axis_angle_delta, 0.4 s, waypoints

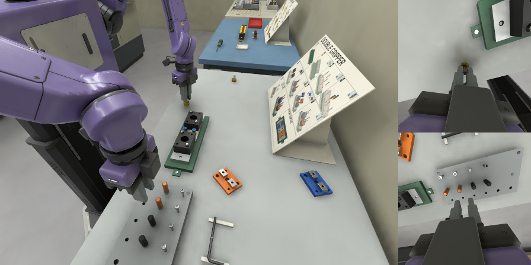R 439 -246 122, 0 0 -100, -1 -100 0, 19. L 370 229 49, 0 0 -100, -47 -89 0, 11. Base. Camera 606 -409 471, -20 71 -68, 96 27 0

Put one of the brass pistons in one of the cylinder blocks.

right position: -0.1 0.0 0.0
left position: 0.0 -0.4 6.7; rotation: -0.39 -0.92 -0.07 0.2; gripper: 0.0
base: 0.0 0.0 0.0
